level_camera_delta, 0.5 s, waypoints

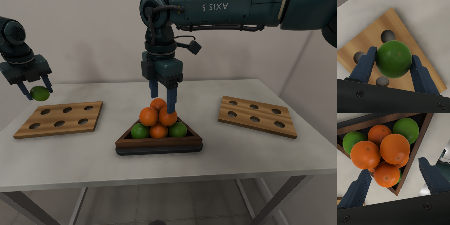R -18 237 360, 0 100 0, 55 0 -84, 76. L -451 281 477, -18 97 17, 66 -1 75, 53. Base. Head -4 38. Camera 384, 0 61 79, 100 0 0

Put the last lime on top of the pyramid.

R623495494500500500534 L622470472494500494494 B500500500 E501500
